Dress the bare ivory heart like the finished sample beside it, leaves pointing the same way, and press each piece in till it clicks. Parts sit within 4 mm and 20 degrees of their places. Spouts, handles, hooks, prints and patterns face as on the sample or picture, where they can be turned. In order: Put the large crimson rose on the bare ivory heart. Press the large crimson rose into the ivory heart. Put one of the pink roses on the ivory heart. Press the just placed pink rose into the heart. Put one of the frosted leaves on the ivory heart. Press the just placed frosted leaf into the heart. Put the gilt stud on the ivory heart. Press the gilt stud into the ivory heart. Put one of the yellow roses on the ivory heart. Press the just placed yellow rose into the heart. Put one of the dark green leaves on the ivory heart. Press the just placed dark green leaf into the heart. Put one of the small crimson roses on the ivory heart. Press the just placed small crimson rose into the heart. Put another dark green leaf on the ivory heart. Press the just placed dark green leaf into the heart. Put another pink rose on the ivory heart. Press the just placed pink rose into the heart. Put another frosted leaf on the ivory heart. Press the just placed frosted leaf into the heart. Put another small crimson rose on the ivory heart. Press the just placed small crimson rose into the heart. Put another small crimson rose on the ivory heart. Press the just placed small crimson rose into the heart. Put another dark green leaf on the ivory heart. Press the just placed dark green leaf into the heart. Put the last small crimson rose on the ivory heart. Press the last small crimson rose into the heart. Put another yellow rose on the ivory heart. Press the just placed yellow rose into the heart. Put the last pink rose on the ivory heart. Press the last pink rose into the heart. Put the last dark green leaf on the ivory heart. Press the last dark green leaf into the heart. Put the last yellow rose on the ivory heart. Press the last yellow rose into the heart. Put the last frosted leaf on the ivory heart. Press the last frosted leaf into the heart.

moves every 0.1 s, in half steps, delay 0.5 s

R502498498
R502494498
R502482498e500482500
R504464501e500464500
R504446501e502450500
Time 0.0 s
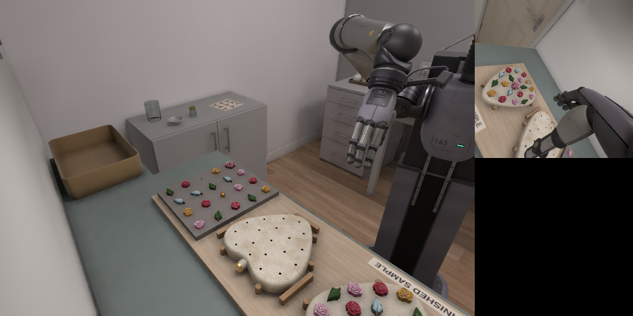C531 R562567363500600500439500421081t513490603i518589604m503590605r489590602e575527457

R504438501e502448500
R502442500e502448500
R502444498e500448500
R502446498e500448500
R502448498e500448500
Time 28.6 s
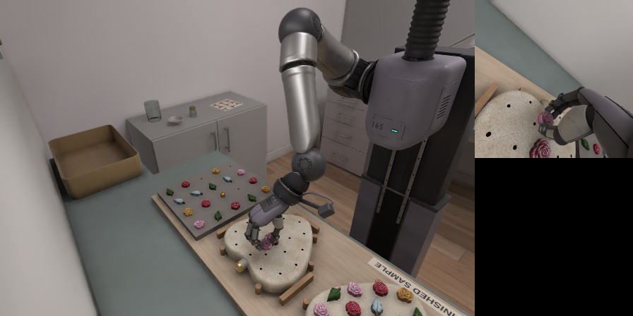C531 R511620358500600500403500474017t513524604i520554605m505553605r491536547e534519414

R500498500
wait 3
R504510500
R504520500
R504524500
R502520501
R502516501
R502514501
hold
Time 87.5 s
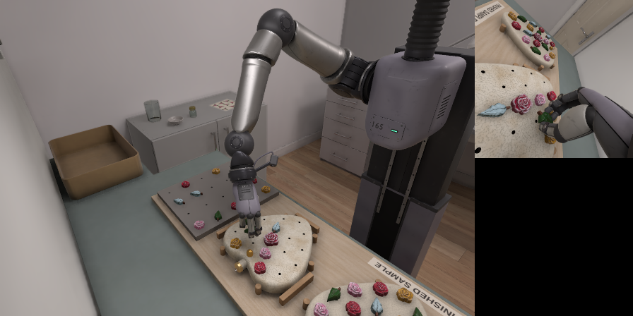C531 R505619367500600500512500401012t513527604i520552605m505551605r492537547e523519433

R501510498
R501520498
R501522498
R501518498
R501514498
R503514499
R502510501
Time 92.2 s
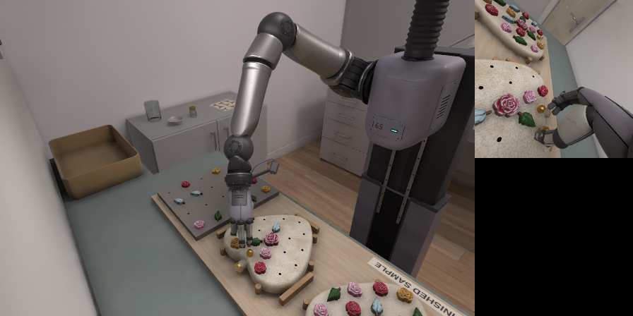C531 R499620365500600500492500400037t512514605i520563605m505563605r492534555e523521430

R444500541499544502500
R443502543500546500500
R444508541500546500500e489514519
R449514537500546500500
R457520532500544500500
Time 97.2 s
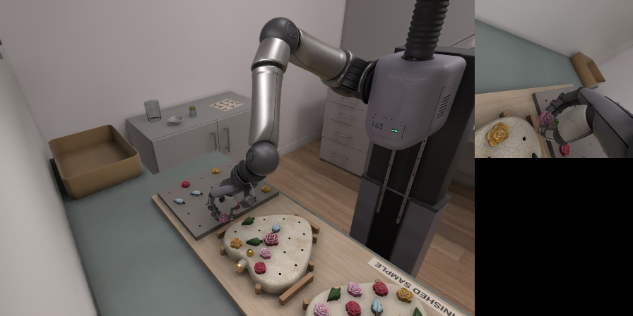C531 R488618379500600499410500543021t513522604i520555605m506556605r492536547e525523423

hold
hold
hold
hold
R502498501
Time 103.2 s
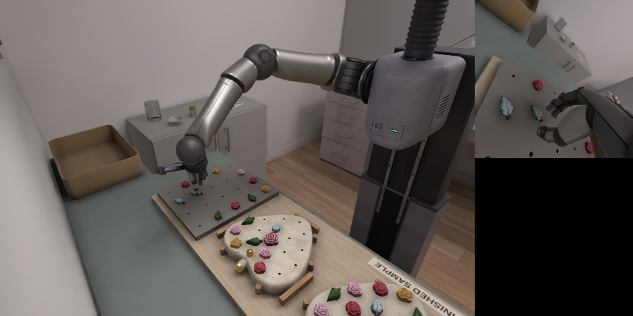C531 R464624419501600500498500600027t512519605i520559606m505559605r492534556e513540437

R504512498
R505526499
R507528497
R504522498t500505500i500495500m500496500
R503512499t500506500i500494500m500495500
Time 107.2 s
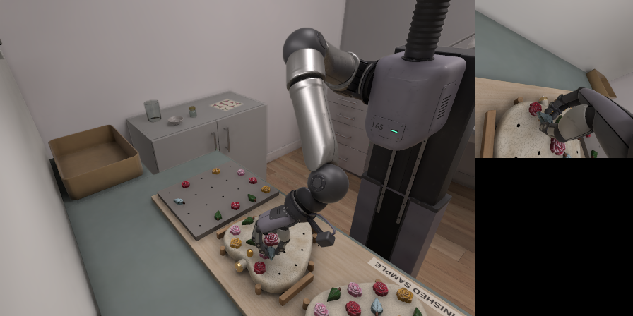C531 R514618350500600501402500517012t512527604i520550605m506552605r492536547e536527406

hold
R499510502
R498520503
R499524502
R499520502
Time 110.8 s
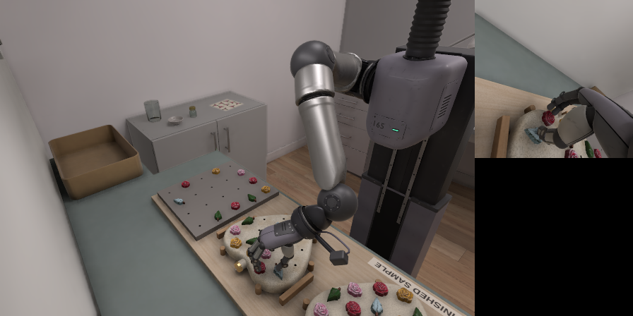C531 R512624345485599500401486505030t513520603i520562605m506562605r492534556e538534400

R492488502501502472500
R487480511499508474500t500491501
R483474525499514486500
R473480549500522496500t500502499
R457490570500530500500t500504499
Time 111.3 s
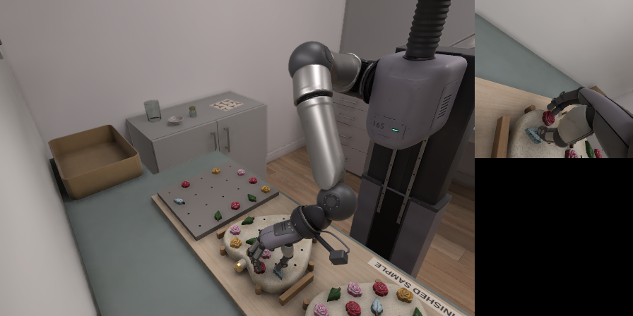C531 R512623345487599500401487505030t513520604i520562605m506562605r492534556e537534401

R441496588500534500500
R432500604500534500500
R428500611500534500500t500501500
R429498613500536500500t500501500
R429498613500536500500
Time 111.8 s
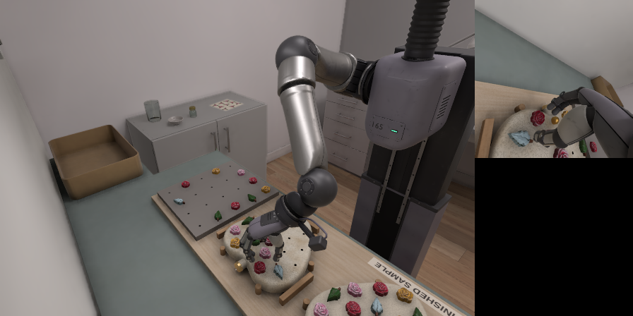C531 R508620351500600500401500515036t513513605i520562605m506562605r492534556e532531407

R427498612502536501500
R427500612502534501500
R427500612502534501500
R429498613500534500500e481498561
R429498613500534500500
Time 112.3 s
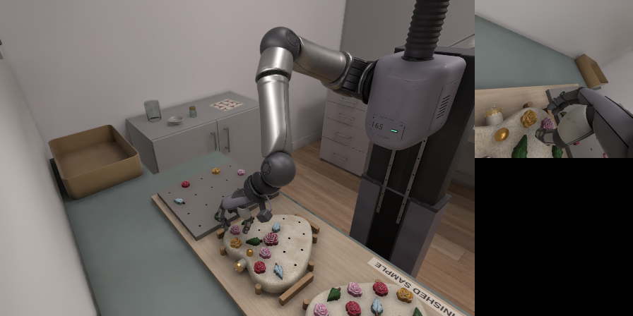C531 R493620373500600500408501540034t513516605i520562605m506562605r492534556e524528420

R430498612500534500500
R428500611502536501500
R427504612502536501500
R428508611502536501500
R435514603500534500500
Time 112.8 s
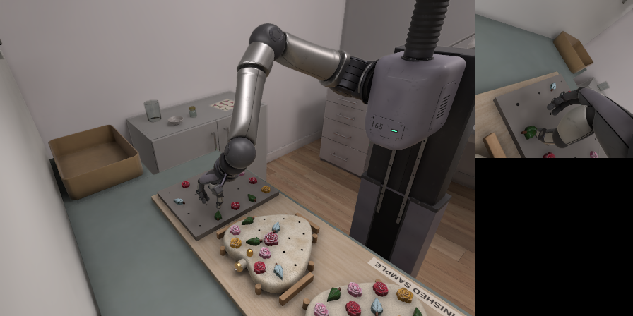C531 R476620398500600500422500563033t513516605i520562605m506562605r492534556e518527434

R443520589500534500500
R456522569502530501500
R471522548502524501500
R484514526
R495506511499506502500
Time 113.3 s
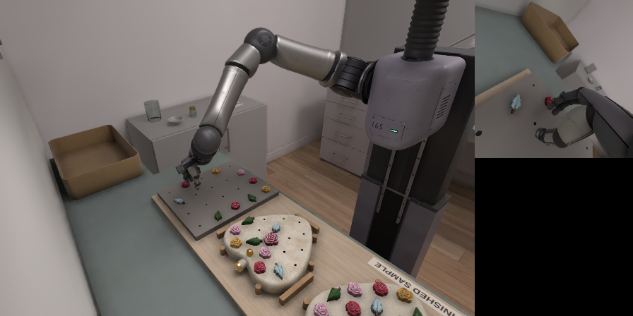C531 R460621422500600500442500581033t513516605i520562605m506562605r492534556e515530446

hold
hold
hold
R502512497
R503524495
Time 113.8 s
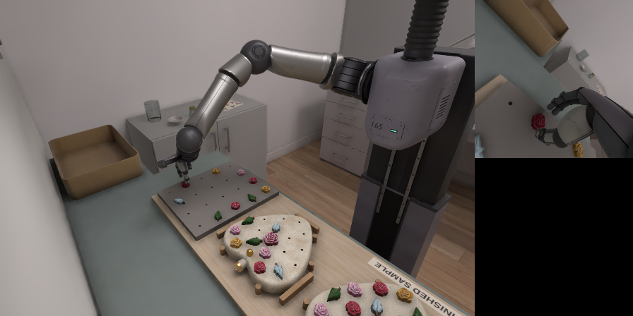C531 R452626435501600500457500590033t513516605i520562605m506562605r492534556e512538450

R504528498
R503520499t500504500i500496500m500496500
R503512499t500505500m500495500
Rt500505500i500495500
R503502499t500505500i500495500m500495500
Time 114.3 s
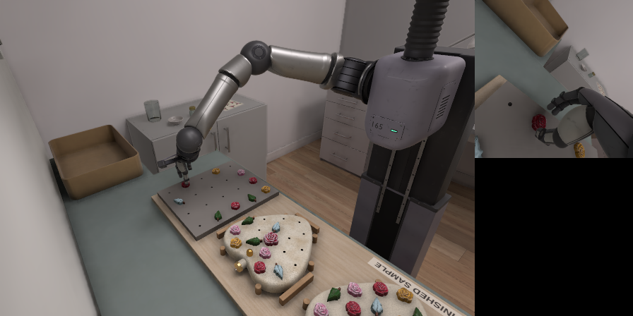C531 R452627435500600500458500591033t513516605i520562605m506562605r492534556e512538450

R503500499t500505500i500496500m500495500
Rt500501500i499500500m499500500
Rt500506498i499498499m499499499r500500499
R503492499t500512497i499496499m500496498r500500497
R503484499502502501500t501515496i500494498m500494498
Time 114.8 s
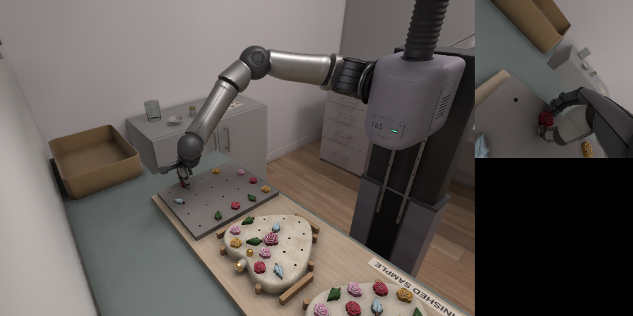C531 R452631435500600500458500591025t513520605i520557605m506558605r492534556e511541448

R501470498502508501500t501513496
R504462498500516500500t501513496i499492498m500493498r500500498
R511456490500526500500r500500498
R524454480500534500500r500500498
R541456459500538500500
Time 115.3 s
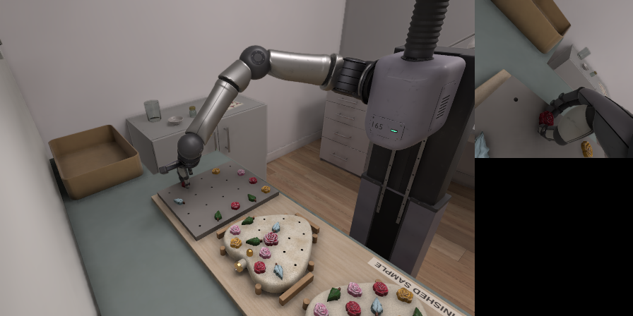C531 R452631435500600500458500591021t513523604i519556605m505556605r492534554e511541448

R559460442500538500500r500500498
R575472426501538498500
R586482417501538498500
R590490410500538500500r500501498
R594496407500538500500
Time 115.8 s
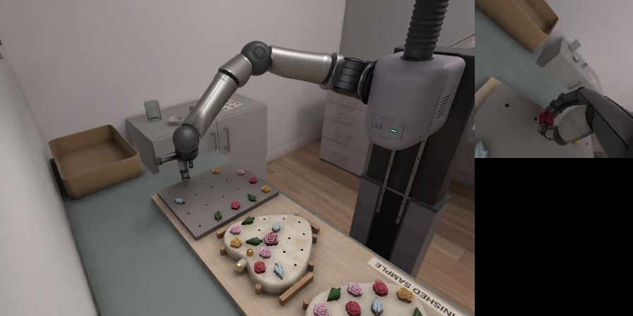C531 R454623433500600500473500596020t513523604i520555605m505556605r492534551e512538448

R594498407500538500500
R594498407501538498500e518502440
R594498407501538498500r500501499
R594498407500538500500
R594498407500540500500
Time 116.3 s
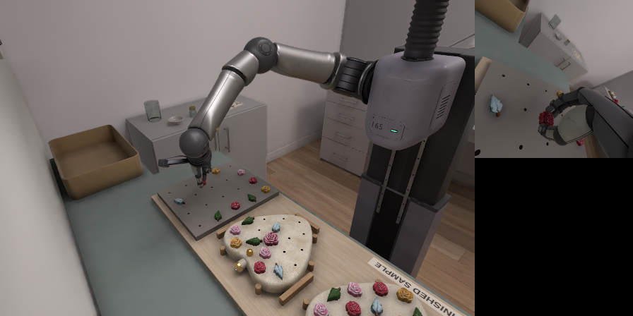C531 R470618416500600500502500600020t513523604i520555605m506556605r492535548e514535439

R593498409498540499500
R586498417498538499500
R576500425500536500500
R560504443500532500500
R543510461500528500500
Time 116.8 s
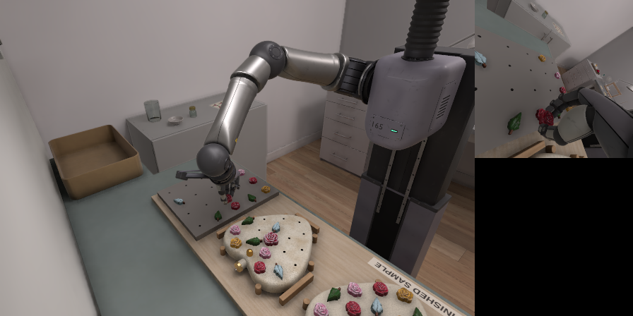C531 R490618395500600500530500595020t513523604i520555605m506556605r492536547e518536427

R525508478498518499500
hold
hold
hold
hold
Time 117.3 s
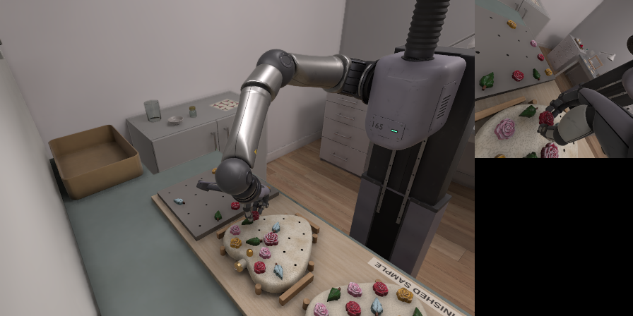C531 R507619379500600500555500583020t513523604i520555605m506556605r492536547e522539417

R502510501
R502520501
R502524501
R500520500
R500514500
R502514501
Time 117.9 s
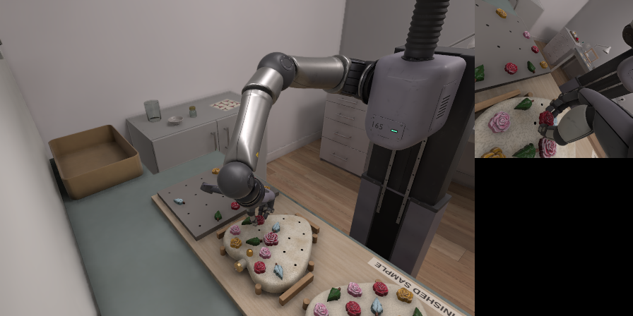C531 R509620377500600500560500580020t513523604i520555605m506556605r492536547e522541416

hold
hold
hold
hold
R503502499t500507499i500497499m500496499
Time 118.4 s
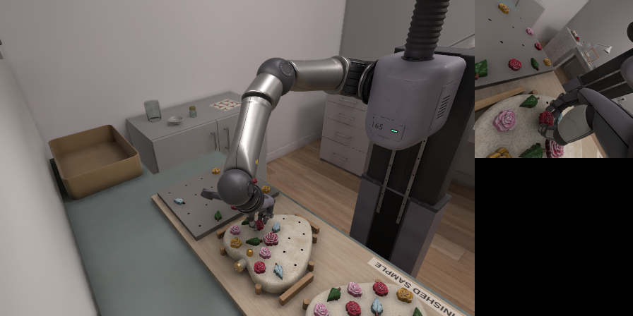C531 R508624377500600500560500580020t513523604i520555605m506556605r492536547e522543415

R503506499t500501500i500500501m500499500
R503506499t500499500i500502500m500502500
R502500501t500498500i500503500m500503500
R502486501t500498500m500503500
R503472502503500499500t500501500i500499500m500499500
R507470507508500495500t500497500i500503500m500503500
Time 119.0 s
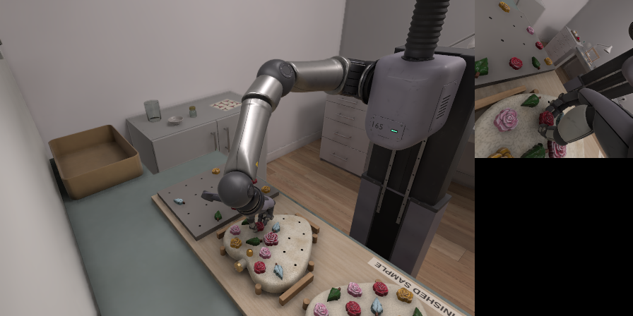C531 R508625377500600500560500580020t513523604i520555605m506556605r492536547e522544415

R515476514515500491500m500503500r500499504
R521486520517500487500i500504500r500498505
R521494522517500487500t500498500r500498506
R516502517512500491500r500499505
R510508511t500499500
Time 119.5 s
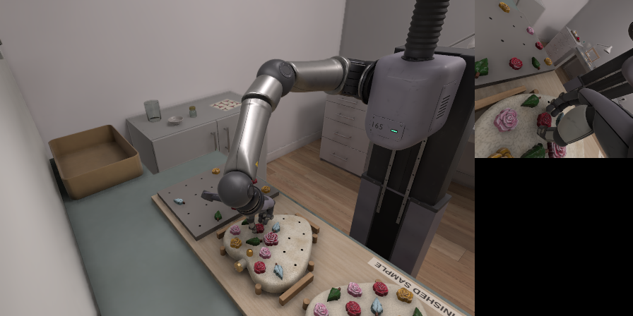C531 R508624377500600500560500580026t513520604i520558605m506559605r492536547e522544415

R505514503r500500502
R503518502
R503522499
R502526501
Rt500498501
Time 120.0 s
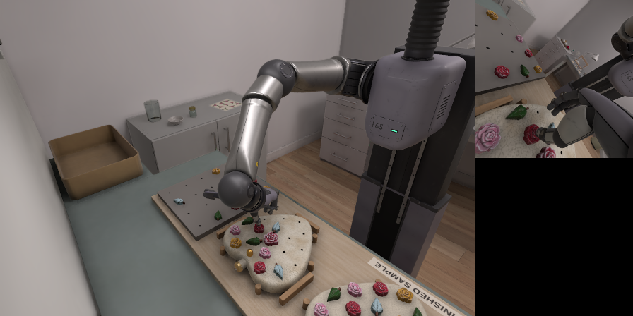C531 R512622382508599511559486579032t512517604i520562605m506562605r492534553e522545414

Rt499497501
R502524504
Rt499495502
hold
R504520505502500497500t498494502
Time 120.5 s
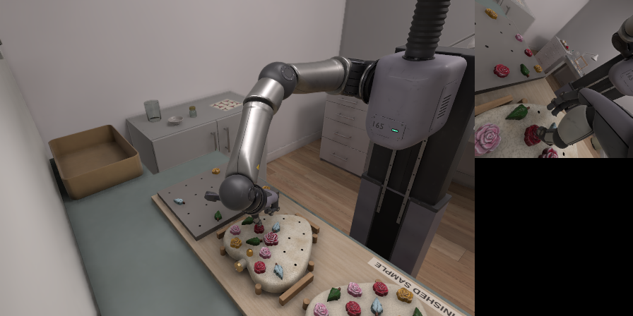C531 R512623382508599511559487579031t513519604i520562605m506562605r492534555e522546414

R503506507490500505500t498493502e493476515
R501490510480498514500
R493482519481496512500t498492501
R480478530489490507500t499494500
R459488555496484502500t501501499
R441502577500480500500t501504499
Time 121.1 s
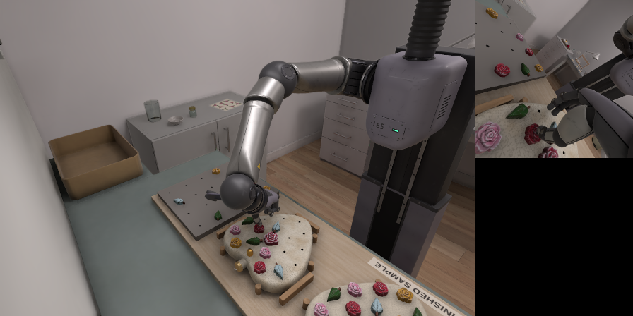C531 R512623381506599510560488579030t514519604i520562605m506562605r492534555e522546414

R428514592500478500500
R427520593500476500500
R440524578500478500500
R458522557500482500500
R479516531
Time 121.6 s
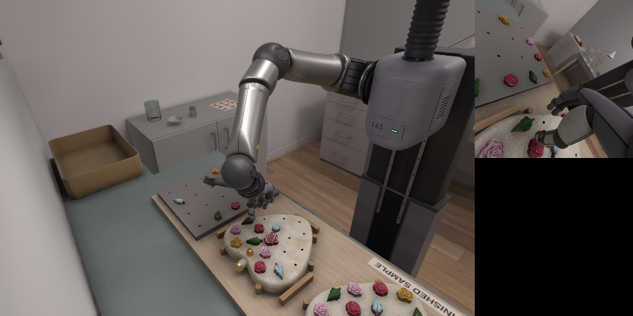C531 R507621388500600500554500584036t512513605i520562605m506562605r492534555e520536422

hold
R499500502502498501500
hold
hold
hold
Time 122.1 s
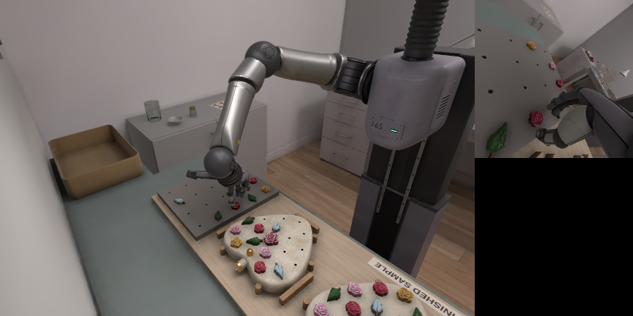C531 R494625405500600499541501591033t512516604i520562605m506562605r492534555e515537433

hold
R503514499
R504526498
R504530498
R504522498t500504500i500496500m500496500
R503512499t500505500i500495500m500495500
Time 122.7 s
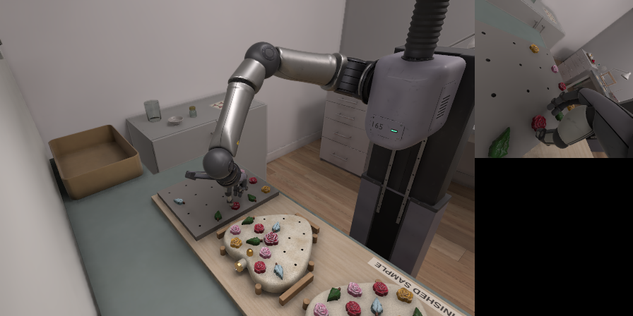C531 R493626406500600500539500592033t512516604i520562605m506562605r492534555e515537433

R503506499i500495500m500495500
Rt500504500i500495500m500495500
Rt500504500i500496500m500496500
Rt500505500m500499500
R503500499t500504499m500498499
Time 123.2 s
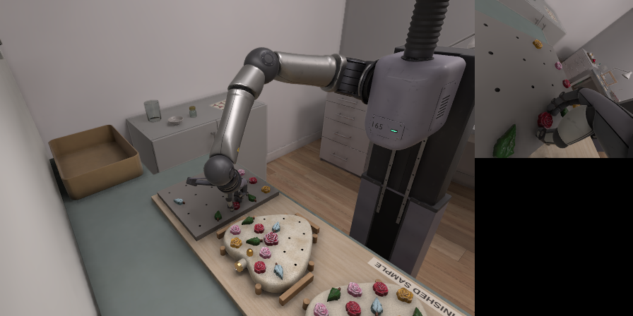C531 R493631406500600500539500592030t512518604i520560605m506560605r492534555e515540432

R503494499t501509498i499496499m499496498r500500498
R503484499t501514496i499494498m499493497
R503472499500492500500r500500497e506476501
R503462499500480500500t501514496i499492498m500492498
R507456497500468500500r500500498
R512454496500460500500r500500498
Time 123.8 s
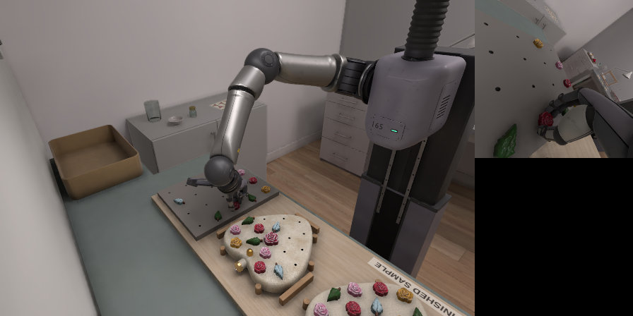C531 R493631406500600500539500592022t513521605i520555606m506556606r492534555e515541432

R520456491500456500500m500492497r500500498
R524462487500454500500
R532472482500454500500r500500498
R536482480500454500500
R539490479500454500500
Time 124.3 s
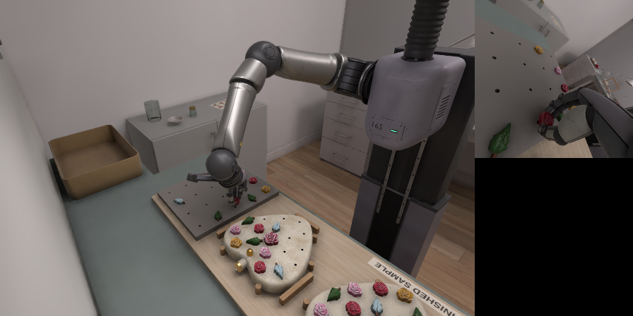C531 R493626405500600500530500595019t513523604i520554605m505555605r492534552e516536432

R537494478502454501500r500501499
R539498479500452500500
R539498479500454500500
R540498477500454500500
R540498477500454500500r500501499
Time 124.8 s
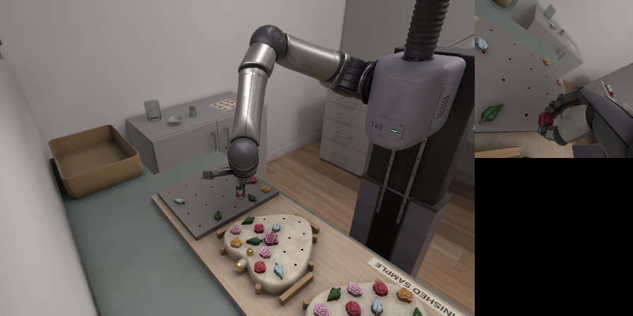C531 R498619403500600500496500600019t513522604i520554606m505555605r492534549e519527432

R539498479500454500500
R539500479500454500500
R539500479500454500500
R537498478500452500500
R539498479500452500500
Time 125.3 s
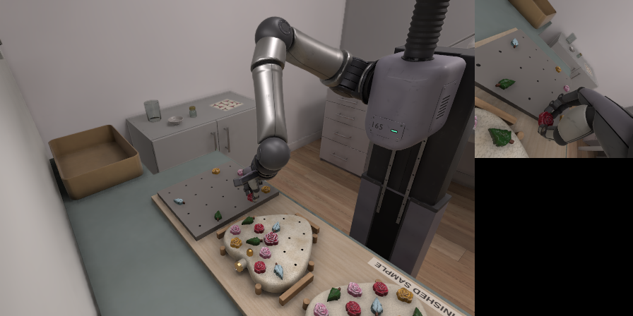C531 R506618398500600500462500592019t513522604i520554606m505555605r492535548e522523429

R539498479500454500500
R539498479500454500500
R537498478500454500500
R535500481500454500500
R532500482500454500500
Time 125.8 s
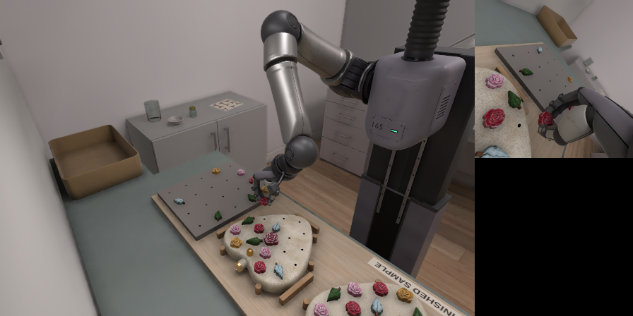C531 R514618393500600500432500573019t513522604i520554606m505555605r492536547e526520426

R524506487500460500500
R518510490500468500500
R510510495500480500500
hold
R503500499
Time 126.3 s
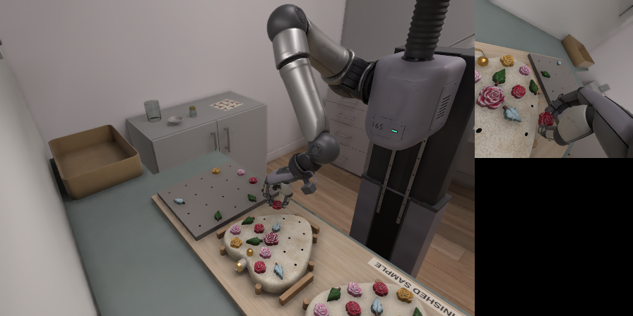C531 R522618389500600500411500545019t513522604i520553606m505555605r492536547e529517424

hold
hold
R500510500
R500520500
R500522500
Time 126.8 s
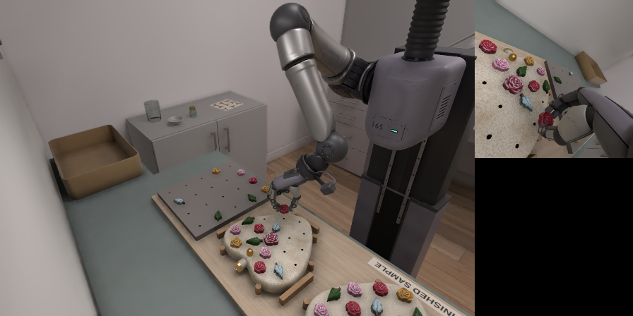C531 R525620387500600500403500525019t513522604i520553606m505555605r492536547e530516422

R500518500
R500516500
R502514501
R502510501
hold
hold
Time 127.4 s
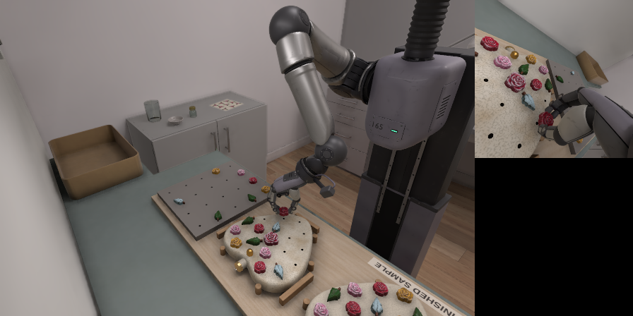C531 R525622387500600500403500524019t513522604i520553606m505555605r492536547e530518421

Rt500514496
hold
R503500499t500511497i499495498m500495498
R503504499t500504499i500498499m500498499
R503508499t501499500i500501500m500501500
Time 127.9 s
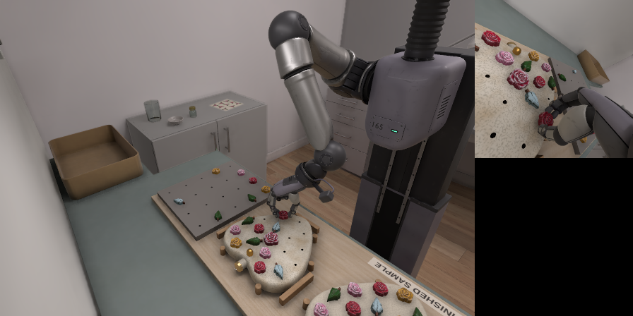C531 R525625387500600500403500525019t513522604i520553605m505555605r492536547e529520420

R500506500t501498500i500502500m500502500
R500500500t501497500i500504500m500503500
R500486500t500497500i500504500m500504500
R500474500t500497500i500505500m500504500
R495470501502500508500i500505500m500504500r500499504
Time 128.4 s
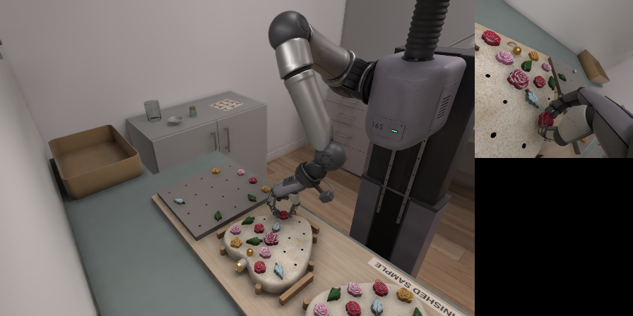C531 R525625387500600500403500525020t512522604i520553605m505555605r492536547e529520419

R486476503505500519500
R480486506507500523500r500500505
R476494504505500522500r500499505
R482502503
R491510504
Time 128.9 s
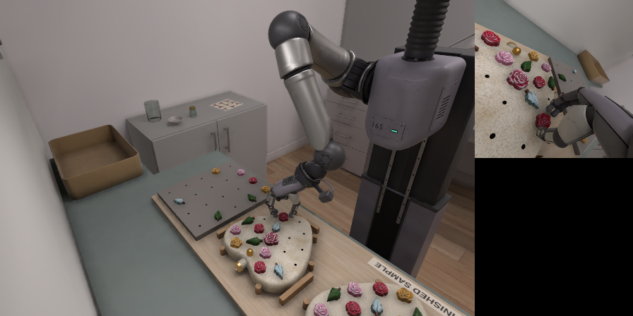C531 R525624387500600500403500524029t513518604i520558605m505559605r492536547e529519420

R499514502r500500501
R502518501
R503522499
R500526500
hold
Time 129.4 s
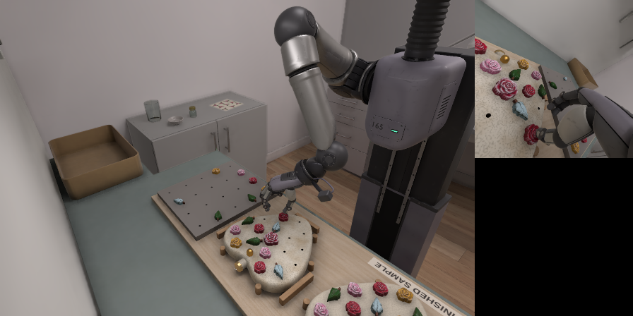C531 R520621388487599503404486524033t513517604i520562605m505562605r492534554e532518417

Rt500496502
R495524501t500495502
Rt500494502
Rt500493502
R495520501503500499500t500497502i500497500m500498500
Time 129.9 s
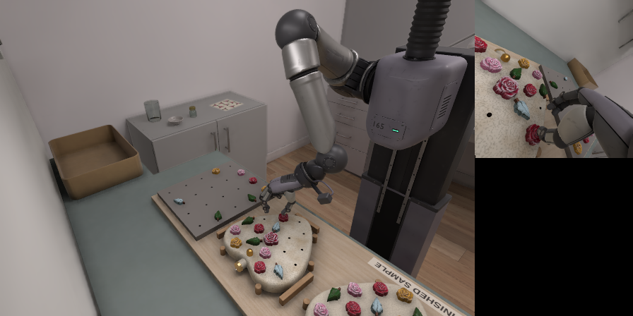C531 R521623388486599503404486524030t512519603i520562605m505562605r492534555e532520416

R492506502499500486500t501500501i500498500m500497499
R489490503497500475500t501505499i499495499m500495498r500500498
R481482505496496476500t501512498i499493499m500493498
R473476507497494486500t500498500i500500501m500500501r500500501
R459482510499488495500i500502500
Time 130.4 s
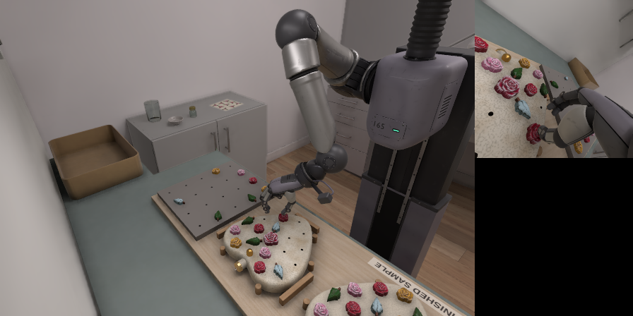C531 R521623388487599502404487524029t512520603i520562605m505562605r492534555e531520416

R439490512500486500500i500504500
R416498514500484500500m500502500
R401500517500484500500
R394504520499486502500
R394508520499486502500
